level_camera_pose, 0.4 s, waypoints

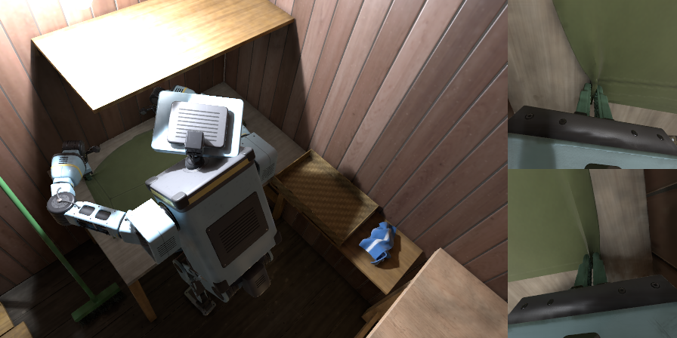R -331 1431 1260, 0 100 -4, -58 3 82, 5. L -621 1431 915, 3 100 -2, 57 -3 -82, 9. Base. Camera 1446, 9 81 58, 99 -11 0
R417858565500600496442503582005 L345858479503600498557497418009 B500500500

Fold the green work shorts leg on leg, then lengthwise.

R418854564500600497442503582003 L345856478502600498557498418005
